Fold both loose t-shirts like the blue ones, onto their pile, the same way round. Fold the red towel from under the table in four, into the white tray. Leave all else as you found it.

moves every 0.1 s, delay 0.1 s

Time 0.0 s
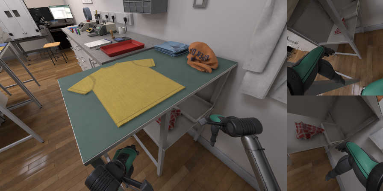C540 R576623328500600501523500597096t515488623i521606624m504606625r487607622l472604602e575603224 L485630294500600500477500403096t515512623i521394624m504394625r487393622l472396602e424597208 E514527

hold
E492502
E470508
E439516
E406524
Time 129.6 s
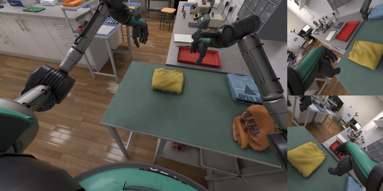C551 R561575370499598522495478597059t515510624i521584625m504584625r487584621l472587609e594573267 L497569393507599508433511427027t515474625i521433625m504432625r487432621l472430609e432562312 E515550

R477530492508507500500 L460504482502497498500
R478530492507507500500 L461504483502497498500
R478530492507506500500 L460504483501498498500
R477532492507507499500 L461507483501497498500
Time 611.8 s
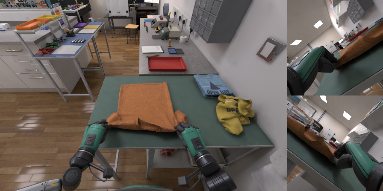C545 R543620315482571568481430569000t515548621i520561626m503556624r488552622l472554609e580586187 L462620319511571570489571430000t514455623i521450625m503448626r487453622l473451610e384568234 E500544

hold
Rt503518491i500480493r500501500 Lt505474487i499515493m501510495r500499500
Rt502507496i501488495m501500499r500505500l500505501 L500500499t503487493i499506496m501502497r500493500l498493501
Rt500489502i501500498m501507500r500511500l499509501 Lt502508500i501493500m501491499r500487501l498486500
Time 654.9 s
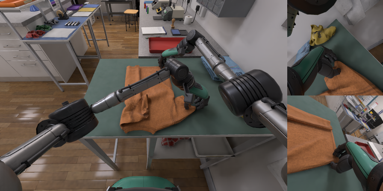C549 R536601394497600502417496556021t516534622i521568624m504571624r487569622l472571609e568553300 L556601325504600500400504495031t515476624i521430625m504430626r488432622l472429609e456571292 E500544

Rt501508498i500493499m500495500r500497500l500497500 Lt500499500i500501500m500501500r500501500l500502500
Rt500503500m500496500r500497500l500497500 L500501500t500494499i500503500m500502500r500502500l500502500
R500500500t499498501r500497500l500497500 Lt501490498i500505499m500503499l500502500
Rt499495502i500500501r500496500l500496500 Lt501487497i500507499m500504499r500503500l500503500
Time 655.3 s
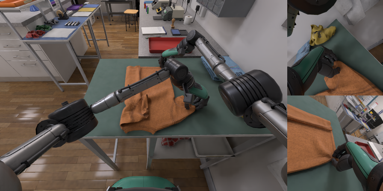C549 R536601394497600502417496556006t517543620i521561623m504566624r487565622l472567610e568553300 L556601325504600500400504495025t515473624i521432625m504432625r488435622l472433609e456571292 E500544

Rt499494502i500502501 Lt501491498r500503500l500503500
Rt500494502i500502501m500499501 Lm500503500r500503500
Rt500495502i500503501m500500501 Li500502500r500503500l500503500
Rt500494502r500502500l500502500 L499499500t500498500i500502500m500503500
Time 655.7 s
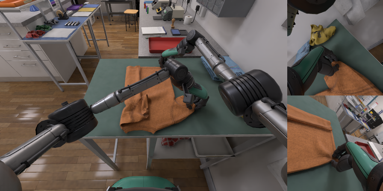C549 R536601394497600502417496556012t516536622i521562624m504565624r487562622l472563609e568553300 L556602325504600500400504495008t516461622i521439624m504437624r488439622l472436609e456571292 E500544

Rt500498501m500501500r500499500l500499500 Lt500496499i500503499r500502500l500502500
Rt500505499i500499500m500499500 Lm500502500r500502500l500502500
Rt501511497i500496499m500498499 Lt499499500i500501500r500502500l500502500
Rt501512496i500495499m500497499 Lm500501500
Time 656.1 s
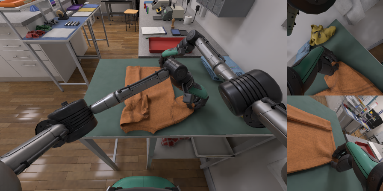C549 R536601394497600502417496556015t516533623i521562624m504565624r487561622l472563609e568553300 L556601325504600500400504495003t517459621i521442623m504439624r488441622l472439609e456571292 E500544

Rt501514495i500492498m500495499r500499500 Lt500497500i500502500m500502500r500501500
Rt501514495i500492498m500495499l501499500 L499500499t500494498i499504499m500503499r500501500l500501500
R500500500t502515494i499490497m500495499r500499500 Lt501489496i499507498m500504499r500502500l500502500
Rm500496499r500498500l500498500 Lt501491497r500502500
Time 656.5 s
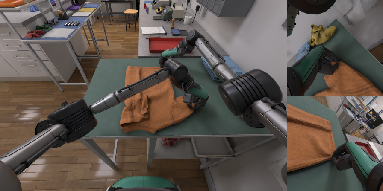C549 R536601394497600502417496556000t516546620i521559624m504560623r487560622l472562609e568553300 L556601324504600500400504495000t516457621i521443624m504442624r488443622l472441609e455571292 E500544

Rt501512495r500497500l500497500 Lt501492497i500506498
Rm500497499l500497500 Lt501490496i500508497m500503499r500502500l500502500
Ri500489496r500498500 Lt501489495i500509497
Rt502515493i500487496m500496500 Lt502486494i500511497m501504499
Rt502517492i500486495m500496499r500499500l500499500 L499500500t502481491i499513495m501505498
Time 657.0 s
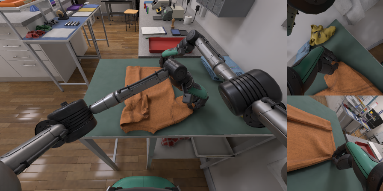C549 R536601394497600502417496556000t516547620i521559624m504557623r487557622l473559609e568553300 L556601324504600500400504495000t516456621i521443624m504445623r488446622l472444609e455571292 E500544

R499500500t502518491i499485495m500496499r500499500 Lt503480490i499514494r500501500l501501500
Ri499485494m501495498r500498500l500498500 Lt503480490i499515494m500505498
Rt502519490i499484494 Lr500501500l500501500
Rl500498500 Lt503480490r500501500l500501500
Rm500495498r500499500 Li498516494m500505498r500502500l500501500
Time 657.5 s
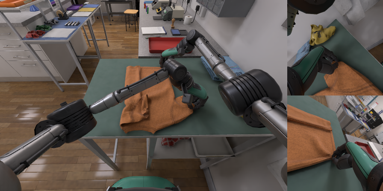C549 R535601394497600502417496556000t516547621i522558625m505556624r487555622l472556609e568553300 L555601324504600500400504495000t516454621i522442625m504447623r488447622l472445609e455571292 E500544

Ll500501500
Lt503480490l500501500
Li500517493l500501500
hold
Lm501505498
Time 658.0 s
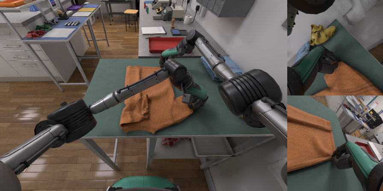C549 R535601394497600502417496556000t516547621i522558625m504556624r487554622l472555609e568553300 L555601324504600500400504495000t516454621i521443625m504447623r488449622l472446609e455571292 E500544

Lt503479489
Lr500501500
R500500500 L499498500l500501500
R499496499 L497491500
R497492499 L495485500
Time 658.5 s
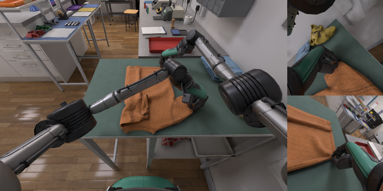C549 R535600394497600502417496556000t516547621i522558625m504556624r487554622l472555609e568553300 L555601324504600500400504495000t516454621i523443625m504447623r488449622l472447609e455571292 E500544

R497491500i498484494 L495483499
R496490500 L493483499
R494490499m500495498r500499500 L489484499500499500500
R492491499t503519490 L485486500
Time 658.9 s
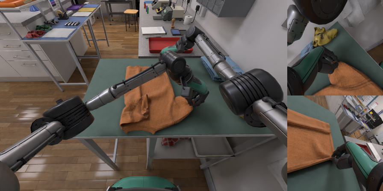C549 R534597394497600502417496556000t516547621i522558625m504556624r487554622l472555609e568552300 L552594324504600500400504495000t516454621i523443625m504447623r488449622l472447609e453569293 E500544

R491492500m500494498l500499500 L484486500500499500500
R491491500t503520490 L484485500500498500500
R491491499i498484493 L484485499
R491492499 L484487499499499500500
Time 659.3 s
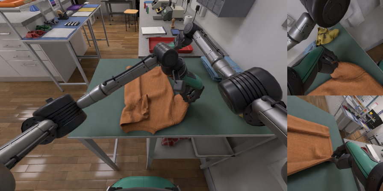C549 R530593394497600502417496556000t516548621i522558625m504555624r487553622l472555609e567552300 L545587324504600501400504492000t516454621i523443625m504447623r488449622l472448609e448568293 E500544

R490495500i498483493r500499500 L482491500499498501500
R489497500l500499500 L481494500500498501500
R489498500 L480495499500498500500
R489498500 L480495499
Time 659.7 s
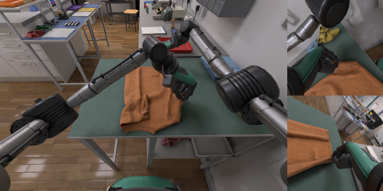C549 R525591394497600502417497556000t516548621i522558625m503555624r488552622l472554609e565551301 L536583324504600501401504489000t516454621i523443625m504447623r488449622l472448609e440568293 E500544

R489498499500501500500e499497501 L480496499500499500500
R489498499e499498500 L481496500500498500500
R490498500 L481495500
R489498500500501500500 L480497500500498501500
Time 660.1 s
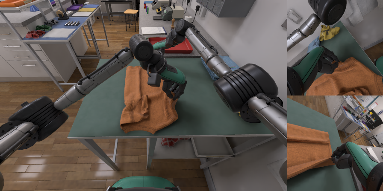C549 R521591394497600502417497556000t516548621i522558625m503555624r488552622l472554609e564550301 L529582324504600501401504487000t516454621i523443625m504447623r488449622l472448609e434569292 E500544

R489500500 L478501499
R490503499500501500500 L478506499499499500500
R490503499 L478508500499498500500
R489503500500501500500 L478508500500498500500
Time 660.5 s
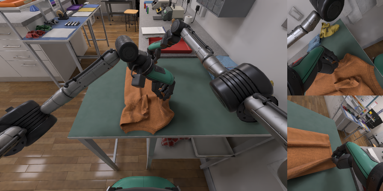C549 R516591394497600501418497557000t516548621i522558625m503555624r488552622l472554609e561550301 L518583324504600500401504484000t516454621i523443625m504447623r488449622l472448609e424570287 E500544

R489503500 L477508499500498500500e478500489
R490503499501501500500 L477507499
R490503499501502500500 L477507499500499500500
R491504500 L481507499500499500500
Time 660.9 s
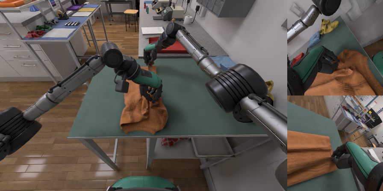C549 R512593394497600502419496559000t516548621i522558625m503555624r488552622l472554609e559550301 L509586323504600501402504482000t516454621i523443625m504447623r488449622l472448609e417571284 E500544

L490504499
R499500500 L497501500
hold
hold
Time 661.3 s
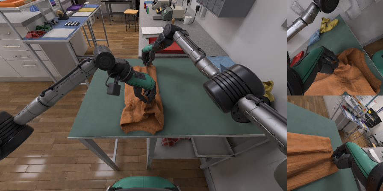C549 R510593394497600502420497559000t516548621i522558625m503555624r488552622l472554609e558550301 L505588323504600501402504481000t516454621i523443625m504447623r488449622l472448609e413571280 E500544

hold
hold
L500500500500499500500
hold
R499500500 L497501500
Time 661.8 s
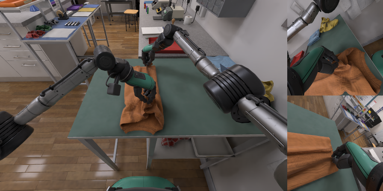C549 R510593394497600502420496559000t516548621i522558625m503555624r488552622l472554609e558551301 L505588323504600501402504481000t516454621i523443625m504447623r488449622l472448609e413571280 E500544

R497502500 L492502500
R496503499 L489503500
R496504499 L489504499500499500500
R497504500 L490504499
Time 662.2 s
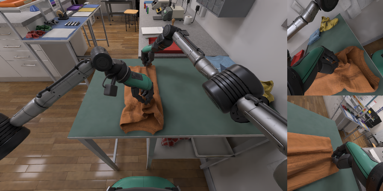C549 R509594394497600502420496559000t516548621i522558625m503555624r488552622l472554609e557551301 L502589323504600501402504481000t516454621i523443625m504447623r488449622l472448609e411571279 E500544

R497503500 L490504500500499500500
R497502500 L490504500
R497503500 L491504499
R498503500 L491504499500499500500
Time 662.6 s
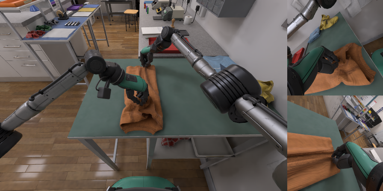C549 R507596394497600502420496559000t516548621i522558625m503555624r488552622l472554609e555550301 L497591323504600501402504479000t516454621i523443625m504447623r488449622l472448609e406571275 E500544

R498502499 L492504500
R498502499 L492504500
R499503500 L492504500500499500500
R499502500 L495502500
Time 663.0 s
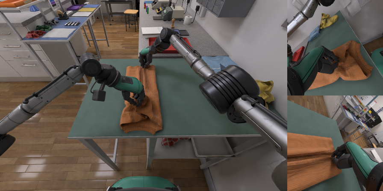C549 R506597393497600502420497559000t516548621i522558625m503555624r488552622l472554609e554551301 L494593323504600501402504478000t516454621i523443625m504448623r488449622l472448609e403571272 E500544

L498501500
L499500500
hold
hold
hold
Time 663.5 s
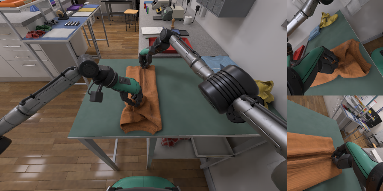C549 R506598393497600502420496559000t516548621i522558625m503555624r488552622l472554609e554551301 L493593323504600501403504478000t516454621i523443625m504448623r488449622l472448609e403571272 E500544

L500502500
L499505500
L499507499
L499506499
L500504500
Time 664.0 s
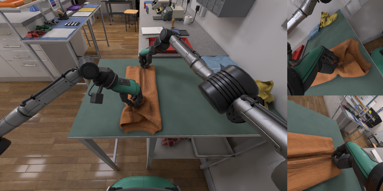C549 R506598393497600502420496559000t516548621i522558625m503555624r488552622l472554609e554551301 L492595323504600501403504477000t516454621i523443625m504448623r488449622l472448609e403571271 E500544

hold
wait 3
Rt502517491i498485494m501496498r500501500l500502500 Lt502483491i497515494m500503498r500498500l500498500
Rt501503498i498494497m501502499r500507500l500506500 Lt500497498i498505497m500496500r500492500l499494500
Rt499486503i498504500m500509501r500513500l500510500 Lt499513503i499495500m500489502r500492499l500488500
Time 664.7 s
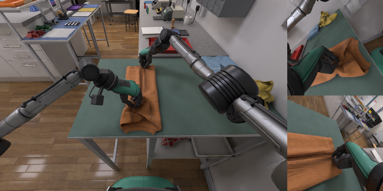C549 R506598393497600502420496559000t516548621i523558625m504555624r488553622l472555609e554551301 L492596323504600501403504478000t516454621i521442625m504447623r488448622l472446609e403572271 E500544

Rt499480503i499508500m500511501r500510500l500512500 Lt499519503i500492500m500487502r500488500l500487500
Rt500478503i499509500m500509501r500508500l500509500 Lt500521504i500491501m500488502
Rt500489501i500505500m500504500 Lt500511501i500495500m500495500r500493500l500495500
Rm500501500l500502500 Lt500503500m500499500
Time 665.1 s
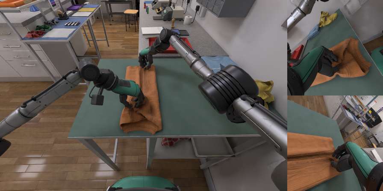C549 R506598393497600502420496559020t515530624i521565625m504566625r487564622l472567610e554551301 L492596323504600501403504478020t515470624i521435625m504435625r488437621l472433609e403572271 E500544

Rt500501500 Lt500499500r500498500
hold
hold
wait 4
R500492500t500499500i500501500r500501500l500501500 L499491499t500501500i500499500m500499500r500499500l500498500
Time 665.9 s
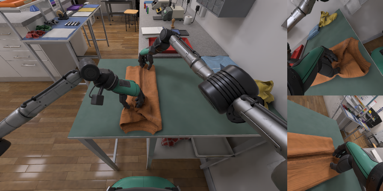C549 R506598393497600502420496559024t515527624i521566625m504567625r487567622l472568609e554551301 L492596323504600501403504478024t515473625i521434625m504434625r488433621l472432609e403572271 E500544

R500477501 L498477499
R503471496500501500500t500496500i500504500m500504500r500504500l500504500 L496473500500498500500t500504500i500496500m500496500r500496500l500496500
R508479484500502500500 L493481501500494500500
R512487476500503500500 L491489501500491500500
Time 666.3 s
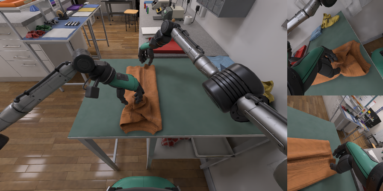C549 R507589392497600502420496560029t515525624i521569625m504569625r487569622l472571610e557550301 L491588323504600501403504475029t515475625i521431625m504431625r487431621l472429609e402569272 E500544

R513488472499504500500 L489491502500489500500
R513487470499504500500 L489490502500488500500
R512487469499504500500 L488490502500488500500
R512486470499504500500e529511488 L488490501499489500500
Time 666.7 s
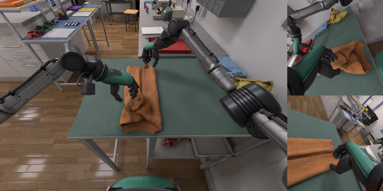C549 R513584380497600503424496565032t515523624i521570625m504571625r487571622l472572609e572561296 L486584324504600502409505459032t515477625i521429625m504430625r487429621l472427609e398567270 E500544

R513486471499504500500e527508488 L488490502499489501500
R513488469499504500500t500497500i500503500m500503500r500503500l500503500e525508486 L489491502500489501500t500503500i500497500m500497500r500497500l500497500
R513492464499504501500 L488493499501490500500
R512497459499504500500 L488496497500491500500
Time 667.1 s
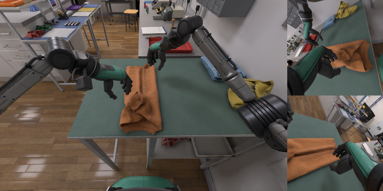C549 R519578364497600503429496570036t515521624i521573625m504573625r487573622l472575610e587567288 L480580324503600503418504443036t515479625i521427625m504427625r487427621l472425609e394564266 E500544

R512499457499504500500 L487497496500491500500
R512498457499503500500 L487497497500491500500
R512499458499503500500 L488497497500491500500
R512499458499504500500 L488497497500491500500
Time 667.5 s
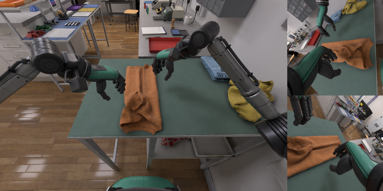C549 R523577348497600503432496573038t515521624i521573625m504574625r487574622l472575609e595570281 L475579323503600503425504434038t515480625i521426625m504427625r487426621l472425609e391562263 E500544

R513498457499504500500 L487497496500491501500
R511498462499503500500 L489497497500492501500
R506499479499502500500 L494498499
L498500499499499500500
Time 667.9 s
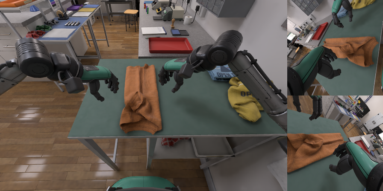C549 R528577331497600503436496577038t515521624i521573625m504574625r487574622l472575609e605572271 L470577322502600504434504425038t515480625i521426625m504427625r487426621l472425609e387559259 E500544

hold
L500500501500500500500
hold
hold
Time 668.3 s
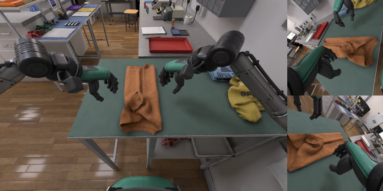C549 R528577331498600502437497577038t515521624i521573625m504574625r487574622l472575609e606572270 L470577322502600503434504425038t515480625i521426625m504427625r487426621l472425609e387559258 E500544

hold
R500499500
hold
hold
hold
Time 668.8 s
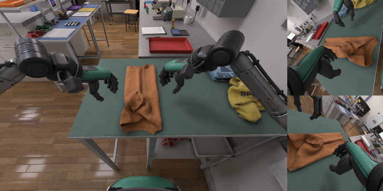C549 R528577331498600502437497577038t515521624i521573625m504574625r487574622l472575609e606572270 L470577322502600503434504425038t515480625i521426625m504427625r487426621l472425609e387559258 E500544

Lt508496500i500494501m500498501
Lt534480496i501473498m500485503r500492501l500498500
Lt550459482i504448486m499453499r499476502l497491499
Lt543442465i505443475m500434485r496448490l492472492
Lt512438456i504461477m500442475r496446481l490462483
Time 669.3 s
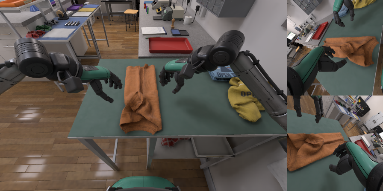C549 R528577331498600502437497577038t515521624i521573625m504574625r487574622l472575609e606572270 L470577322502600503434504425047t559452616i524386619m504394628r487409624l470418609e387559258 E500544

Lt489453465i502484487r497462480l492466479
Lt486477483i501494493m501488489r499485489l496482485
Lt490492496i500496496m500495495r499491491l498493492
Lt495498500r499493494l499497496
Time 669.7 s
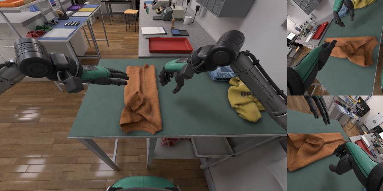C549 R528577331498600502437497577038t515521624i521573625m504574625r487574622l472575609e606572270 L470577322502600503434504425029t559398574i527359599m504348604r483361604l461380588e387559258 E500544

L508506498503501497500
L518514497507503493500
L523518496509504491500
L525518495510504490500
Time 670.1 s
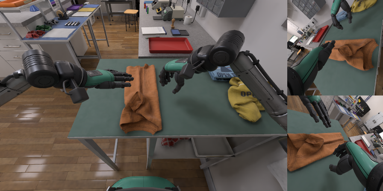C549 R528577331498600502437497577038t515521624i521573625m504574625r487574622l472575609e606572270 L475581322509599509433513427029t555396575i526356597m504347602r482355598l460378585e386560256 E500544

L525519496510504490500
L525519496510504490500r500500499
L521521496509504491500
L516524496507503492500r500500499
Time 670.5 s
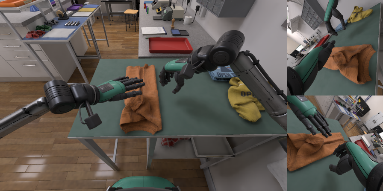C549 R528577331498600502437497577038t515521624i521573625m504574625r487574622l472575609e606572270 L487590320524594523432533435029t555396575i526356597m504347602r482356599l460378585e388567250 E500544

L514526497506502493500r500501500
L513526497506502493500r500497496
L509522498504502495500
L503517499
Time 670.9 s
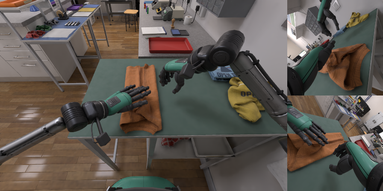C549 R528577331498600502437497577038t515521624i521573625m504574625r487574622l472575609e606572270 L493601319535589530433546441029t555396575i526356597m504347602r483359602l460378585e390574244 E500544

L501513500
L500513500
L500513500r500501500
L500513500r500497496
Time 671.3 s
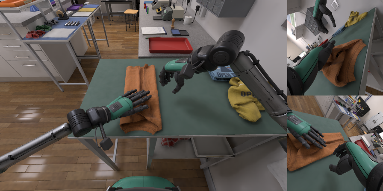C549 R528577331498600502437497577038t515521624i521573625m504574625r487574622l472575609e606572270 L494607319536588530433547442029t555396575i526356597m504347602r483358601l460378585e391576242 E500544

L500510500
L500507500
L500505500
L500504500
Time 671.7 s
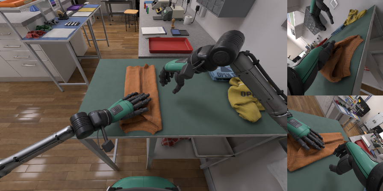C549 R528577331498600502437497577038t515521624i521573625m504574625r487574622l472575609e606572270 L494611319535589530433547442029t555396575i526356597m504347602r483358601l460378585e392577241 E500544

L500504500
L500504500r500501500
L500503500r499497496
hold
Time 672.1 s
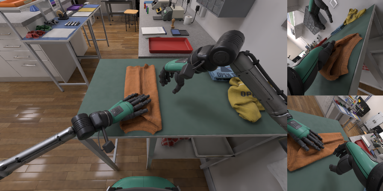C549 R528577331498600502437497577038t515521624i521573625m504574625r487574622l472575609e606572270 L494613319535588530433547442029t555396575i526356597m504347602r483360603l460378585e393578241 E500544

hold
hold
Lr500497496
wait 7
L500502500
L500504500
L500503500
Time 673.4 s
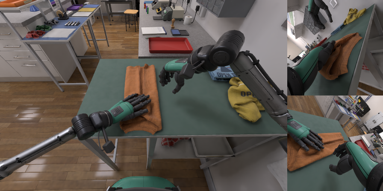C549 R528577331498600502437497577038t515521624i521573625m504574625r487574622l472575609e606572270 L494614319535588530433547442029t555396575i526356597m504347602r483358601l460378585e393578241 E500544

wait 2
Lr500496495
Lr500496494
Lr500497495
Lr500501500
hold
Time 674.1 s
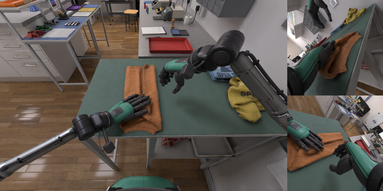C549 R528577331498600502437497577038t515521624i521573625m504574625r487574622l472575609e606572270 L494614319535588530433547442029t555396575i526356597m504347602r483357600l460378585e393578241 E500544

Lr500501500
Lr499495494
L500498499r499494492
L499491498r499494491
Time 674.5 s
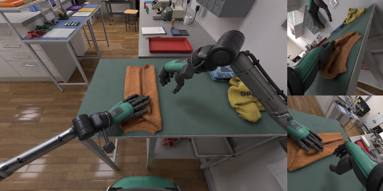C549 R528577331498600502437497577038t515521624i521573625m504574625r487574622l472575609e606572270 L494614319535588530433547442029t555396575i526356597m504347602r483358602l460378585e393578241 E500544

L497482498r500500499
L497478498
L496478497499499501500r500501500
L490477496495496505500r499496495
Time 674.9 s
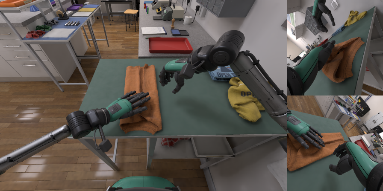C549 R528577331498600502437497577038t515521624i521573625m504574625r487574622l472575609e606572270 L493607318535589530433546441029t555396575i526356597m504347602r483360603l460378585e391575241 E500544

L485476494491494509500
L483476493489494511500
L484479494490494511500r500496495
L490487496494497507500
